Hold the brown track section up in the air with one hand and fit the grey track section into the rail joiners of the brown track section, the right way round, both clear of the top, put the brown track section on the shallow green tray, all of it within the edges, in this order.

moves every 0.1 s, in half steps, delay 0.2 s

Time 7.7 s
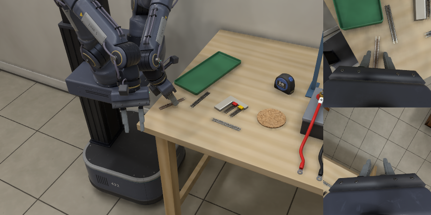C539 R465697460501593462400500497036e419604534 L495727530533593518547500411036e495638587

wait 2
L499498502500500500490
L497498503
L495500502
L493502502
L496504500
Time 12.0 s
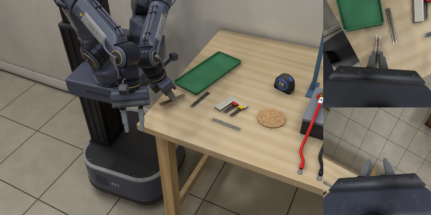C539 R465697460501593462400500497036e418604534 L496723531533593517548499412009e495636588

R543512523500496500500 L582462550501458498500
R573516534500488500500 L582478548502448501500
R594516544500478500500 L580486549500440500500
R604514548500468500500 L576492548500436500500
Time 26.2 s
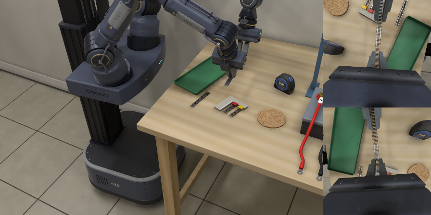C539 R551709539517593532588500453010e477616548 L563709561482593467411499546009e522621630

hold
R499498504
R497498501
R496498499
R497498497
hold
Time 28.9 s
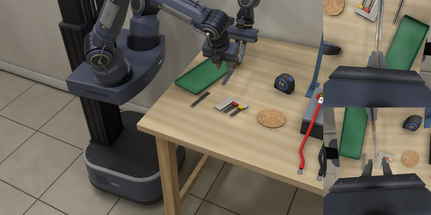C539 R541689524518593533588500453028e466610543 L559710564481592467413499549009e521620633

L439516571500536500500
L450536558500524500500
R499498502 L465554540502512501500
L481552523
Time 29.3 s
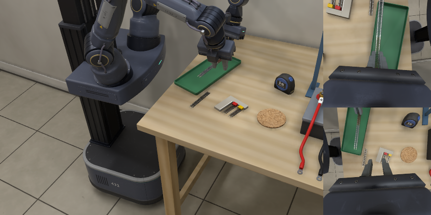C539 R538685520517593533588500453028e464610542 L547713579474592472428500569009e518615643

L492534510
L497516503
hold
hold
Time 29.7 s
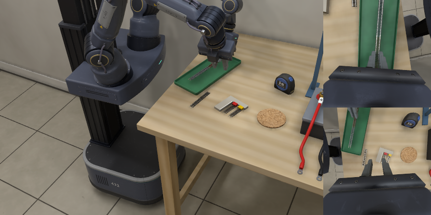C539 R538685520517593533588500453028e464610542 L543723584472592475432499573009e520616643

hold
L510490497498504499500
L517486494498508499500
L519494494500508500500
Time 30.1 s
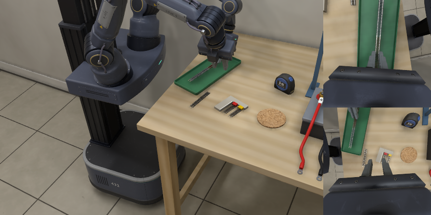C539 R538685521517593533588500453028e464610542 L542723584472593475432499573009e520616643

L515508495500506500500
L509508499500504500500
L502502501
hold
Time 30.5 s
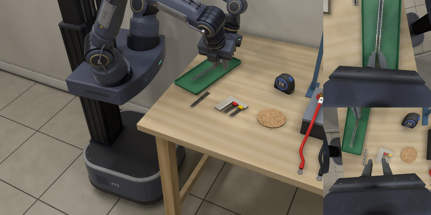C539 R538685520517593533588500453028e464610542 L546723583470592476436500577009e522618642

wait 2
L500502500
L497506501
L497508501500498500500
L497508501
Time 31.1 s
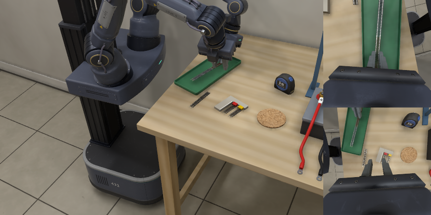C539 R538685521517593533588500453028e464610542 L547723583470592476436500577009e523619642

L497508501
L496508500
L497508501
L498508499
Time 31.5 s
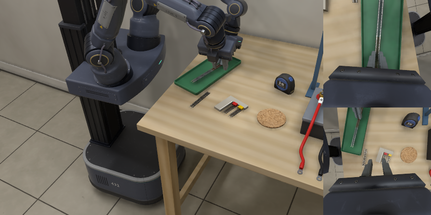C539 R538685520517593533588500453028e464610542 L546725583471592476436500577009e524619641

L498508499
L497506501
L499504502
L499504502
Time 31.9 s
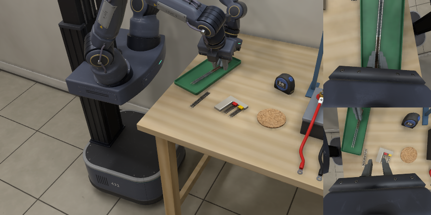C539 R538685520517593533588500453028e464610542 L546727583471592476436500577009e524620640

L499504502
L497498501
hold
hold
hold
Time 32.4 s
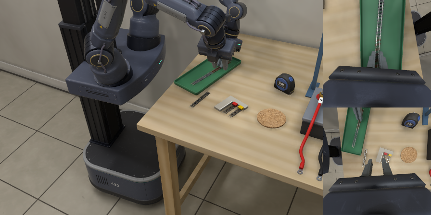C539 R538685520517593533588500453028e464610542 L546728583471592476436500576009e525620640

hold
hold
L500500500500500500521
hold
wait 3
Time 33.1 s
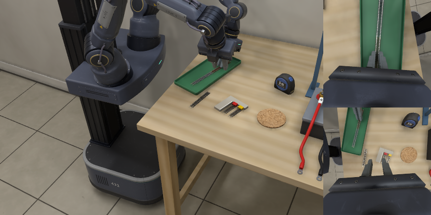C539 R538685521517593533588500453028e464610542 L546728583470592476436500577013e525621640

L497498501
hold
L497482501
L497462501
L499434502
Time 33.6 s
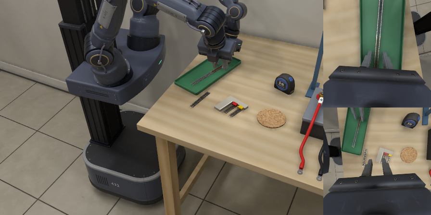C539 R538685520517593533588500453028e464610542 L546728583470592476436499577030e525621640

L500410500
L500400500
L497406501
L497424501
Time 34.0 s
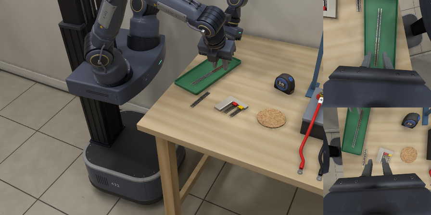C539 R538685521517593533588500453028e464610542 L546712583471592475436500576030e519615644

L497450501500500500500
L498474499
L498490499
hold
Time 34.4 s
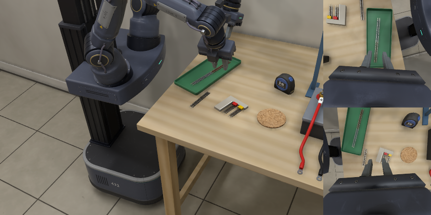C539 R538685521517593533588500453028e464610542 L546699583471593476435500576030e513611648

hold
hold
hold
hold
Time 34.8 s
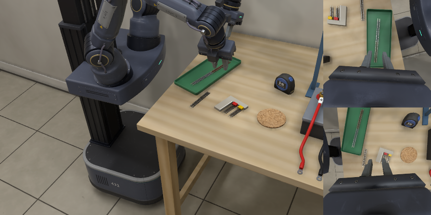C539 R538685521517593533588500453028e464610542 L546698583471592476435500576030e513611648

hold
hold
hold
hold
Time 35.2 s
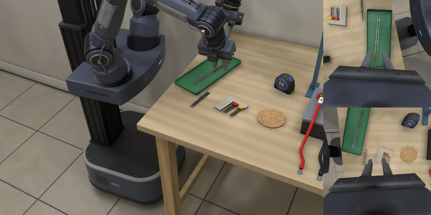C539 R538685521517593533588500453028e464610542 L546698583471592476435500576030e513611648

done
